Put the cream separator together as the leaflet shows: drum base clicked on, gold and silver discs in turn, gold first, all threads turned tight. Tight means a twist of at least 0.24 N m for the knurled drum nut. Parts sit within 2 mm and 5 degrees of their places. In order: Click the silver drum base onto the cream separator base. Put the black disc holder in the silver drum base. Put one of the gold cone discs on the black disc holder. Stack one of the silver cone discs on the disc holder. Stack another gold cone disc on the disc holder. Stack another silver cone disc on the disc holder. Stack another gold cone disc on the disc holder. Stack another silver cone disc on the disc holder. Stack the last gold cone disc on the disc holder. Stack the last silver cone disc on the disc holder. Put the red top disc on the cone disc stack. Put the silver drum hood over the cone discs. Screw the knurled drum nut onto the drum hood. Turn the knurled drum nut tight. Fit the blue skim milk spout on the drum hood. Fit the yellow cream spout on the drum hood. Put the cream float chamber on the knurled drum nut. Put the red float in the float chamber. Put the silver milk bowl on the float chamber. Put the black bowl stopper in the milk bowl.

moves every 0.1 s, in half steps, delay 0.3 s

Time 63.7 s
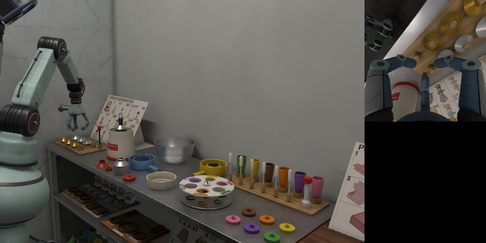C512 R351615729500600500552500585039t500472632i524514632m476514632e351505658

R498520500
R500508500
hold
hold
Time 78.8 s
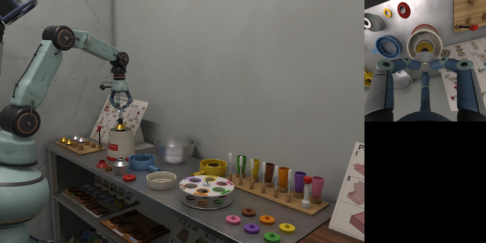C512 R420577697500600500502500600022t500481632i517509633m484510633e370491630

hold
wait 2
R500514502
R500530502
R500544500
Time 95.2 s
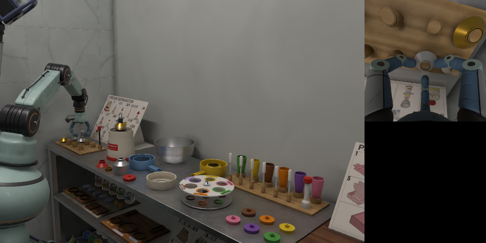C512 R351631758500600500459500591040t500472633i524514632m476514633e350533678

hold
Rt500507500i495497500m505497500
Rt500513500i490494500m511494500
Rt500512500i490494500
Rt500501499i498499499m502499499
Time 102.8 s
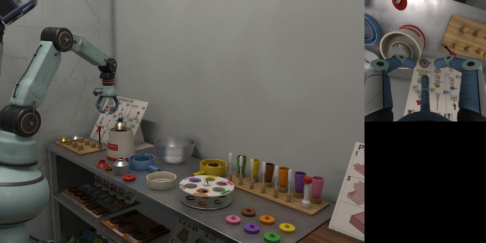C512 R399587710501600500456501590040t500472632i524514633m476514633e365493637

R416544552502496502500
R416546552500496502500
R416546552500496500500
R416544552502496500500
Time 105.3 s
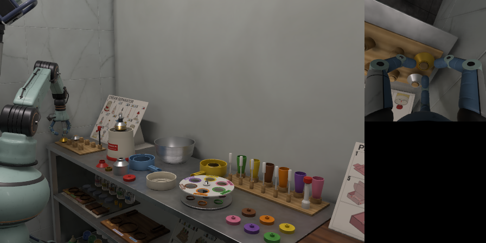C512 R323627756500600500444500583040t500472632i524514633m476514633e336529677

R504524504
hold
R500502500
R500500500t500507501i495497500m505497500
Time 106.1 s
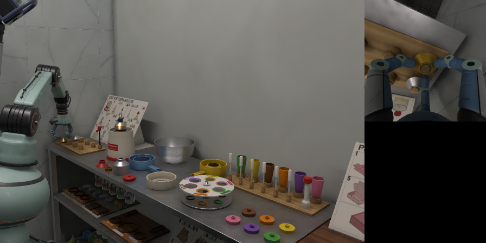C512 R325632758500600500444500583038t500473632i523513633m477513633e337534679

Rt500498497
Rm503499498
Rt500502500i497498499m503498499
hold
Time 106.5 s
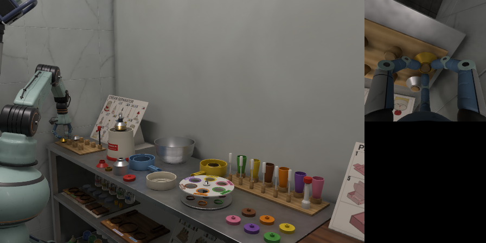C512 R324632758500600500444500583025t500479631i518510632m482510632e337534679

hold
hold
R500502500
R500500500
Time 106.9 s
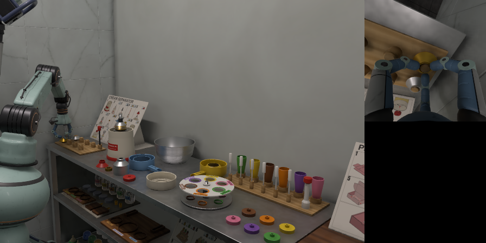C512 R325632758500600500444500583023t500479631i517510631m483510631e337534679

R500498500
R500494500i497498499
R502480500t500503499i495498498m504498498
R506466496t500504499i494497498m505497498
R526450482t500505498i494497497m506497497
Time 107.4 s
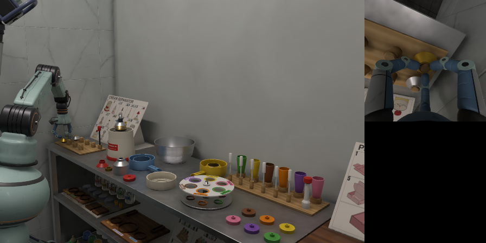C512 R325632758500600500444500583023t500480632i517509631m483510631e337533679

R550442468500498500500i493496496m506496497
R568444456t500506497i492496495m507495496
R576450450498498500500t500506496
R580454448t500507496i491496494m508494495
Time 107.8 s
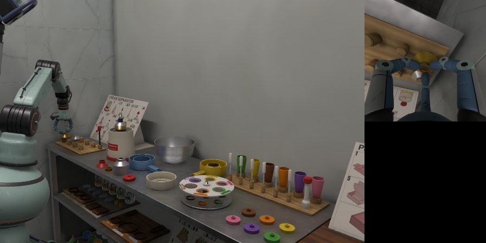C512 R330622754500600501443500582022t500480632i516509632m484510631e340524674

R580456448498498500500i490495493m509494494
R580456448
R580456450498498498500
R580456450
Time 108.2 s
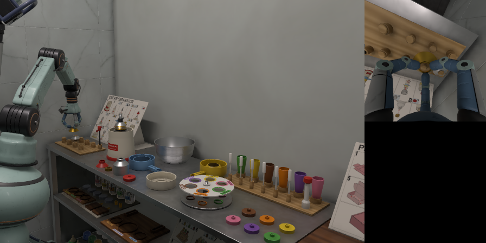C512 R348611743499600500442499582022t500480632i516509632m484510632e350511664

R580456448498498500500
R580456448500498500500
R580456450
R580456450498498498500
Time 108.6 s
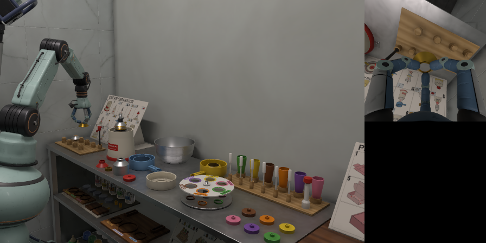C512 R363603733500600500441500581022t500480632i516509632m484510632e355504656

R578456448
R578456450498498500500
R578458450
R580456448
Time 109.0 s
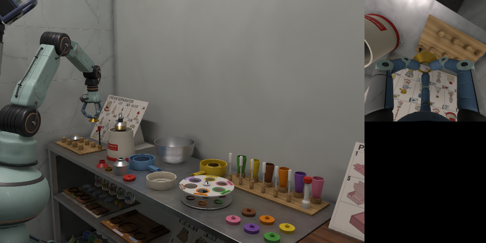C512 R383592720500600500440500580022t500480632i516509632m484510632e362495643

R580456448498498498500
R580456450
R578458450500498500500
R576466452500498500500t500508495i489496493m508493494
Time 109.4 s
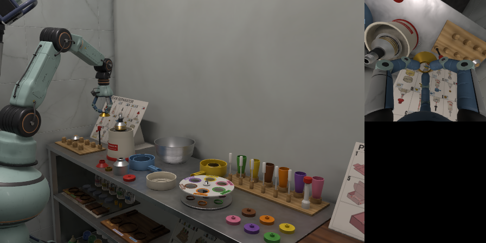C512 R401582709500600500439500579022t500480632i516509632m484510632e365491635

R566480458
R544500472498498498500
R522516486
R508516496
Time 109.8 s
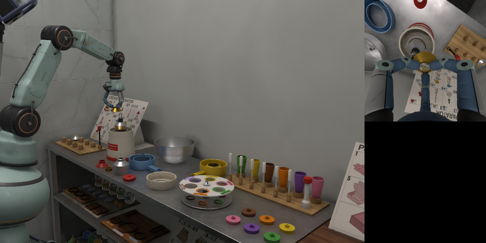C512 R417575698499600500438499578022t500480632i516509632m484510632e369490630

R502508500
R500504500
hold
hold
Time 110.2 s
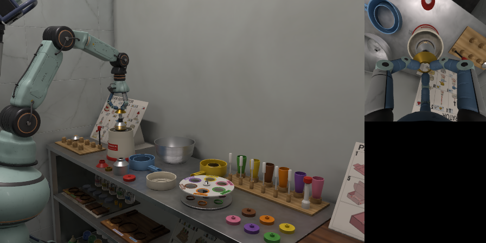C512 R420577697500600500437500578022t500480632i516509632m484510632e370491630

hold
hold
R498512500
R496524502
R498536502
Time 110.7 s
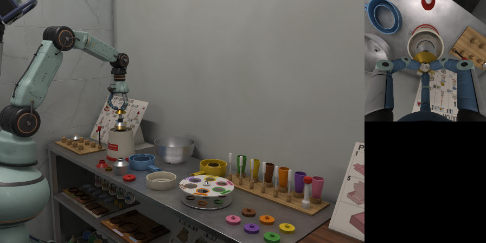C512 R420578697500600500437500578022t500480632i516509632m484510632e370491630

R500546500
R500548500
R500542500
R500530500
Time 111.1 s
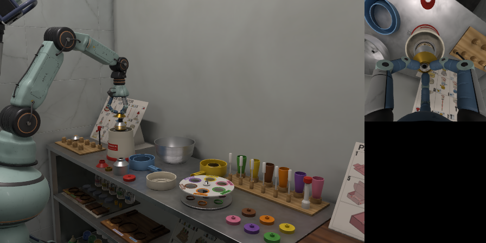C512 R420584697500600500437500578022t500480632i516509632m484510632e371492631

R500518498t500506496i491497495m506494496
Rt500502499i497499499m502498499
R500502500t500499500i501500500m499501500
Rt500496500i503502500m497502500
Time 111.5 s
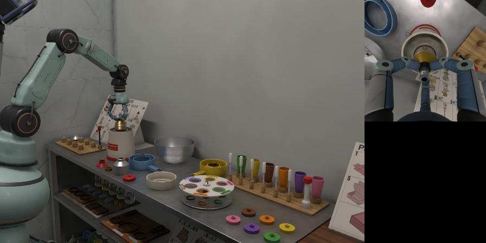C512 R420592697500600500437500578022t500480632i516509632m484510632e373494634

Rt500494500i505503500m495503500
Ri505503500m495503500
hold
Ri502501501m498501501
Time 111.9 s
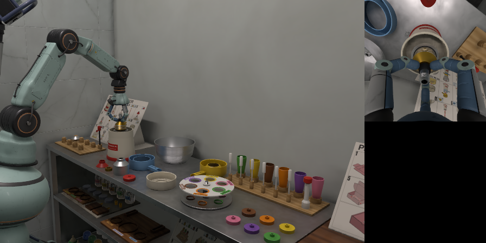C512 R420593697500600500437500578028t500476632i518511632m482511632e373494634

hold
hold
R500484500
R498462500
R496432504
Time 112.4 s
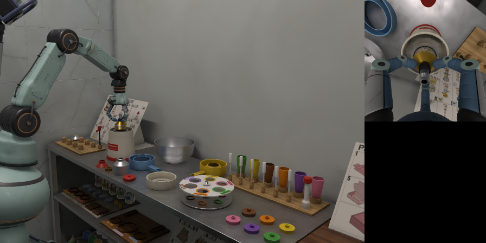C512 R420592697500600500437500578036t500474632i522513633m478513633e373494634

R488418510t500498500i502501500m498501500
R464444532
R438484554
R426520566i501501500m499500500
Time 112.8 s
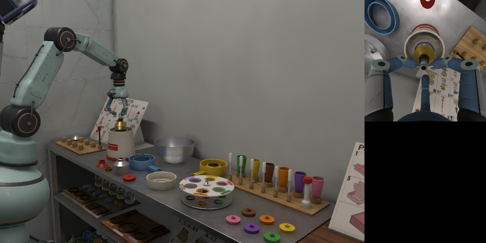C512 R419579698500600500437500578036t500473632i522513633m478514633e370491631

R424542566
R424550566
R428550564
R428550564
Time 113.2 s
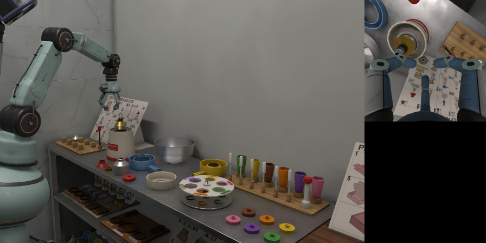C512 R403581711501600499437501578040t500472632i524514633m476514633e367493637

R428550564
R426550564
R428548562
R426548562
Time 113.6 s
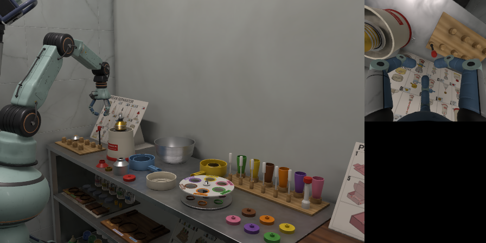C512 R387592725501600499437501578040t500472632i524514633m476514633e364499648

R428550562
R426550564
R426550564
R428550564
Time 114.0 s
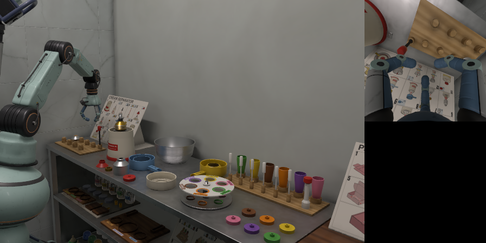C512 R371603739501600499437501578040t500472632i524514633m476514633e359508660

R428550564
R428550564
R428548562
R432546560
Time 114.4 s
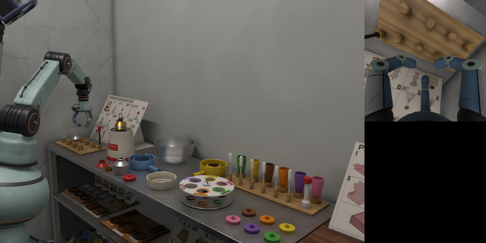C512 R354614753500600499437501578040t500472632i524514633m476514633e351522672

R444540552
R460528536
R474516522
R490508510
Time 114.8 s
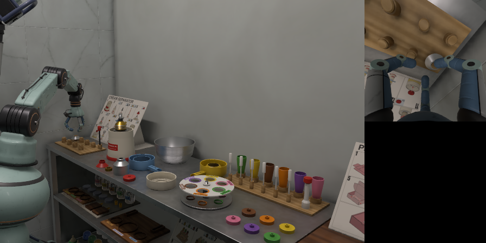C512 R340624766500600499437501578040t500472632i524514633m476514633e343541682

R496504504
hold
R500500502
hold
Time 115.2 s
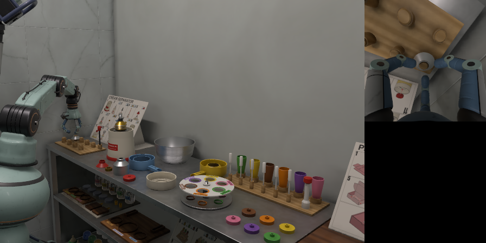C512 R336626769500600499437501578040t500472632i524514633m476514633e340547684

hold
hold
R508514506
R514526512
R510528510
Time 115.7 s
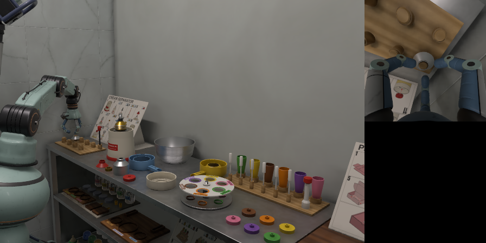C512 R336626769500600499437501578040t500472632i524514633m476514633e340547684

R504522502
R500512500
hold
hold
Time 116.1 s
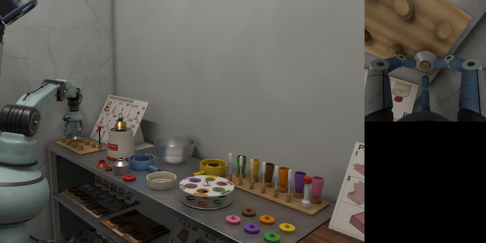C512 R338631771500600499437501578040t500472632i524514633m476514633e341553685

Rt500507500i495497500m505497500
Rt500513500i489494500m511494500
Ri489494500m511494500
Rt500506500i496498499m504498499
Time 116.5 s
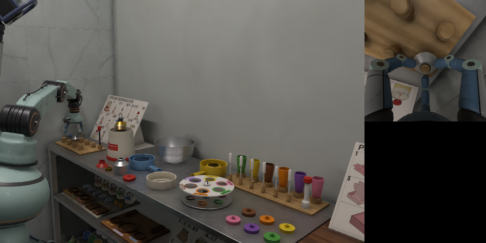C512 R338632771500600499437501578040t500472632i524514633m476514633e341554685

Rt500498498i496497496m503498496
Rt500498497i496497495m504498495
Ri497498497m502498497
hold
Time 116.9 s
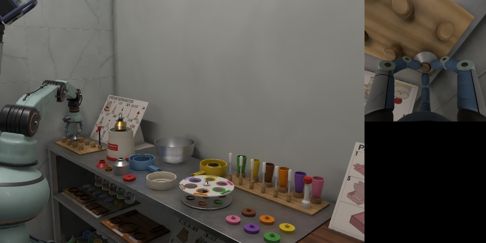C512 R338632771500600500437500578023t500481633i517510633m483510633e341553685

hold
Rm503499499
R500498500t500501500i496498498m504499498
R500496500t500502500m505498498
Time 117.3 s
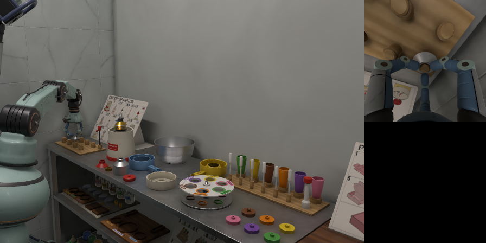C512 R338632771500600500437500578024t500479631i517509631m483509631e341554685

R500492500t500505499i493497497m507497497
R502482498t500505498i493497497m507496497
R506468494
R522452480
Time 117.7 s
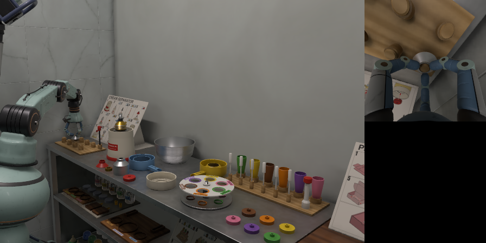C512 R338632771500600500437501578023t500479631i516509631m483509631e341553685

R542440462m506495496
R558442448t500506497i493497496
R566450440t500506496i491496495m507494495
R568456438t500507496i490496494m508493494
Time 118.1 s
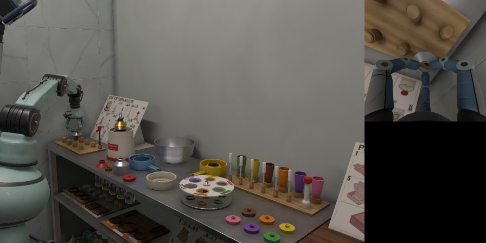C512 R342623768500600500437500578022t500479632i516508632m484510632e343546683

R568456438
R568456438t500508495
R568454438
R568454438
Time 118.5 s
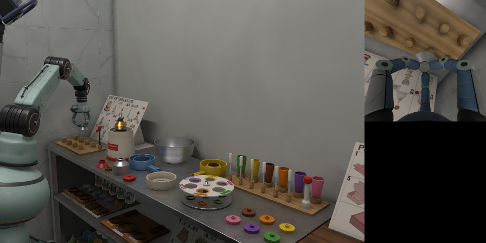C512 R358611753500600500437500578022t500479632i516508632m484510632e353520671

R568456438
R570456436
R568456438
R568456438
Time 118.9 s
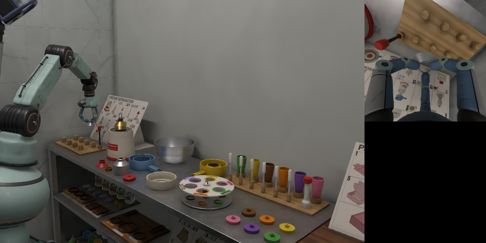C512 R373601739500600500437500578022t500479632i516509632m484510632e360507659

R568456440m508492494
R568456438
R568456436
R568456438
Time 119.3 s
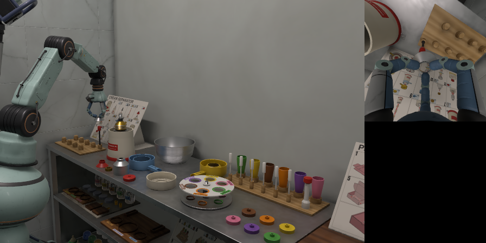C512 R389592725500600500437500578022t500479632i516509632m484510632e364499647

R568456438t500507496i492497495m506492495
R568456440t500507495i491496494m507492494
R568458438t500507496i492497496m506492495
R564468442500500500500t500506496i493497496m506494496
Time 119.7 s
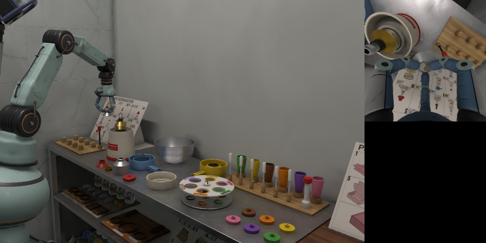C512 R402583713500600500437500578022t500479632i516509632m484509632e366494639

R556480450i492497496
R536500468i492496495m508495495
R518516484t500507496i491496495
R506518494m509495494
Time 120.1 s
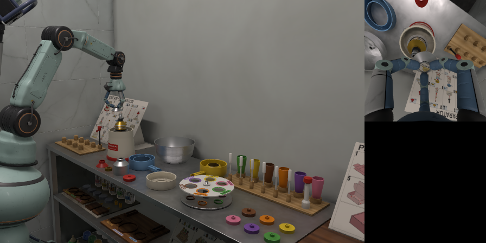C512 R418575699499600501437499578022t500480632i516509632m483507632e369490630

hold
R500502502
R500502502i490495494
hold
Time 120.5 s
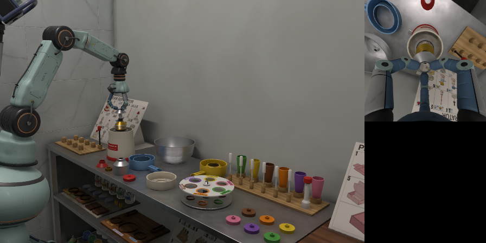C512 R420577697500600500437500578022t500480632i516509632m483508632e370491630

hold
hold
R500510500
R500522502
R500536502
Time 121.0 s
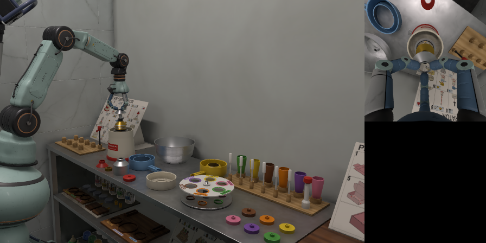C512 R420578697500600500437500578022t500480632i516509632m483508632e370491630

R498544500
R500542500
R500538500
R500528500m510495494
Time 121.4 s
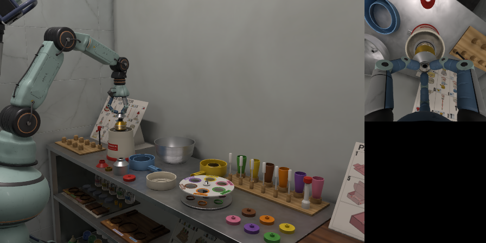C512 R420585697500600500437500578022t500480632i516509632m483508632e371492632

R500516500t500506496i492496495m508496495
R500508500t500502499i497499499m503499499
Rt500499500i501501500m499500500
Rt500496500i503502500m497502500
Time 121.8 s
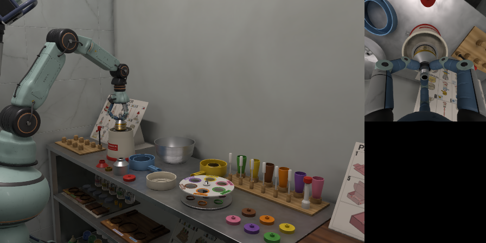C512 R420591697500600500437500578022t500480632i516509632m483508632e372493633

Rt500494500i505503500m495503500
Ri505503500m495504500
hold
Rt500500501m498502501
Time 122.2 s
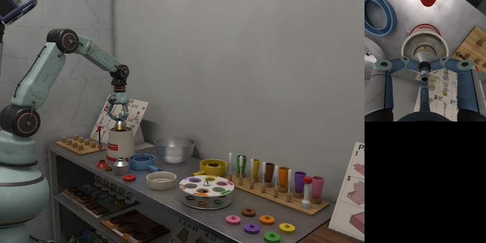C512 R420591697500600500437500578028t500476632i519510632m481509632e373493633

Rt500500501m499502501
hold
Rm500501500
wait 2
R500484500
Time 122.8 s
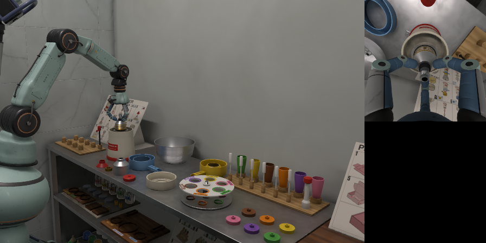C512 R420591697500600500437500578036t500474633i522512632m478513633e372493633

R500462498500498500500t500496500i504503500m496502500
R496434492500494500500
R490418480500488500500m497502500
R476448450500482500500
R462492420498478500500
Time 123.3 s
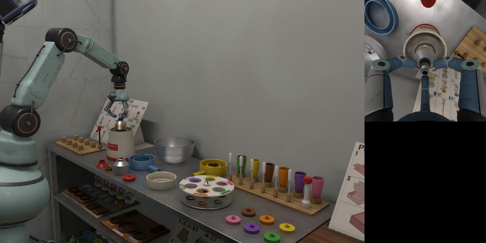C512 R420586697500600500436500577039t500472633i524514632m476514633e372492632

R458524408498478500500
R460542412500480500500
R462560422500480502500
R466574430498478502500
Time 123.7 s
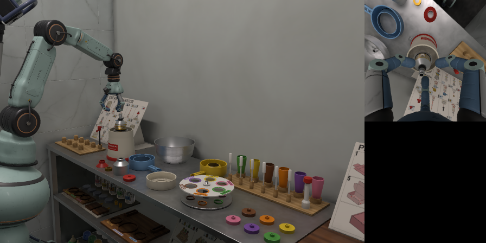C512 R414578684500600500426500567044t500470633i526515632m474515633e364486622

R474588442498478500500
R480596454498480500500
R484602468498482500500
R488604478500482500500
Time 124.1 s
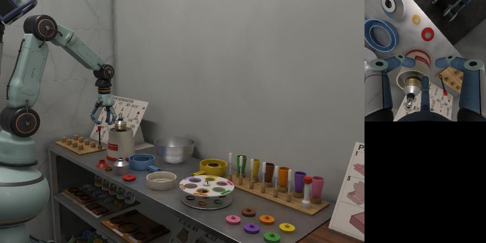C512 R406592667500600501416499554044t500470633i526515632m474515633e358482613

R494600486500484498500
R496592490500488498500
R498570496500492500500
R498546498500494500500
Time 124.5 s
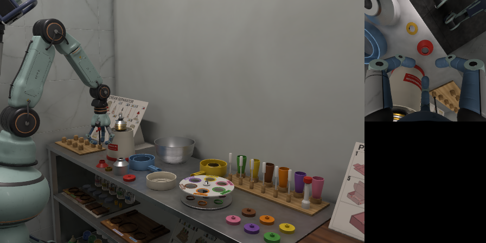C512 R403618660500600500409500541044t500470633i526515632m474515633e367486621

R500524500
R500510500
R500504500
hold
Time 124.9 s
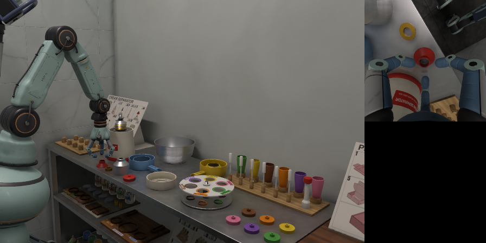C512 R403630659500600500407500536044t500470633i526515632m474515633e373491628

hold
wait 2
R502516502
R504530504
R504532504
